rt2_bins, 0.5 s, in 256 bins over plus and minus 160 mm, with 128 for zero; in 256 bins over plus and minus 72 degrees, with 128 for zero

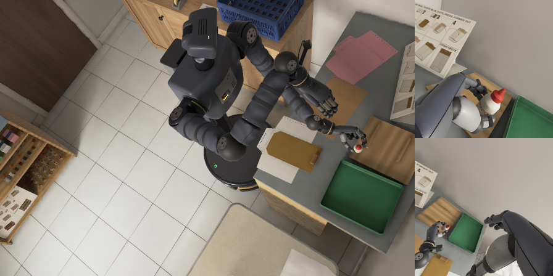R 508 35 1351, 0 0 -100, 100 0 0, 96, tips 15 -12 123, 21 106 124, 4 106 125, -13 107 122, -28 104 102. L 679 121 888, 78 -39 -49, -54 -81 -22, 33, tips 15 -20 124, 24 -68 126, 6 -68 125, -10 -41 57, -22 -42 52. Base. Camera 717 -478 2454, -40 18 -90, 81 53 -25

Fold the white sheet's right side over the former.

0 128 128 128 128 128 128 0 128 128 128 128 128 128 128 128 128 128 128 128 128 128 128 88 129 158 188 144 108 208 128 127 128 128 129 128 128 129 127 128 127 127 128 128 128 128 128 128
